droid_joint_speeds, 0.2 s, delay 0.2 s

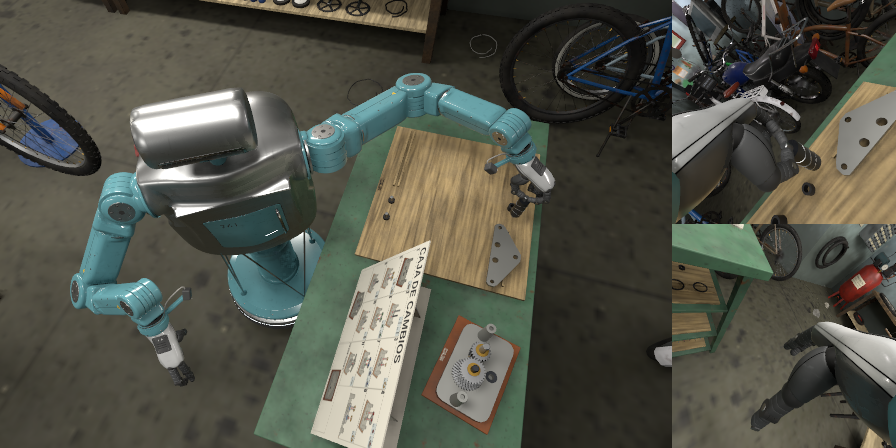R joints 31 42 -22 144 31 -107 47, 425 -226 17, -10 0 -100, 100 0 -10, 96, tips 15 -12 123, 21 106 124, 4 106 125. L joints 117 121 -86 99 72 -69 22, 314 712 139, 2 2 -100, -72 -69 -3, 1, tips 18 -34 106, 19 -56 109, 7 -45 63. Torso joints 170. Base. Camera 740 138 1026, -49 8 -87, 26 96 -6

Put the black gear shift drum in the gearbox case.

[0.00, 0.00, 0.00, 0.00, 0.00, 0.00, 0.00, 0.00, 0.000, 0.000, 0.000, 0.000, 0.000, 0.000, 0.000, 0.000, 0.000, -0.15, -0.53, 0.07, 0.13, -0.20, -0.19, 0.67, 1.00, 0.000, 0.000, 0.000, 0.000, 0.000, 0.000, 0.000, 0.000, 0.000, 0.001, 0.000, 0.000, 0.00]
